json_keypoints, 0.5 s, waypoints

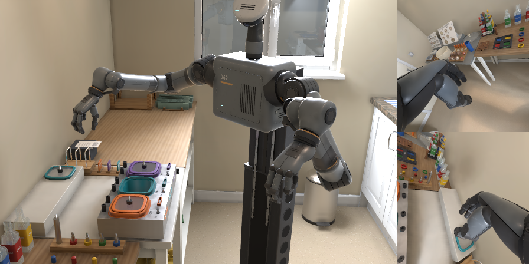R 479 -489 1163, 0 0 -100, 100 -1 0, 36, tips 17 21 124, 26 73 125, 6 73 125, -13 40 66. L 455 436 1239, 0 -1 -100, -100 -1 0, 36, tips 17 -20 124, 26 -73 124, 6 -73 124, -13 -40 67. Base. Camera 1254 956 1767, -65 -67 -36, -72 69 1
{"right": {"points": [478.3, -489.0, 1282.7, 450.8, -488.4, 1162.7, 506.5, -488.9, 1162.8], "thumb": [17.1, 20.7, 123.5], "index": [25.9, 72.8, 124.6], "middle": [5.6, 73.0, 124.5], "ring": [-13.1, 40.1, 66.3]}, "left": {"points": [454.6, 437.0, 1359.4, 426.7, 435.9, 1239.4, 482.7, 436.2, 1239.4], "thumb": [16.6, -20.5, 123.9], "index": [25.9, -72.8, 124.4], "middle": [5.6, -73.1, 124.2], "ring": [-13.1, -40.5, 66.7]}, "base": [0.0, 0.0, 0.000]}

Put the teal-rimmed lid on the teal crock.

{"right": {"points": [531.8, -629.5, 1153.5, 504.1, -629.1, 1033.5, 560.1, -629.5, 1033.6], "thumb": [16.9, 20.0, 123.3], "index": [26.3, 73.4, 124.6], "ring": [-13.3, 40.1, 66.4]}, "left": {"points": [455.0, 436.7, 1359.4, 426.7, 435.7, 1239.4, 483.2, 436.0, 1239.4], "thumb": [16.5, -20.5, 123.9], "index": [25.9, -73.1, 124.4], "middle": [5.6, -73.8, 124.3], "ring": [-13.2, -40.4, 66.8]}}
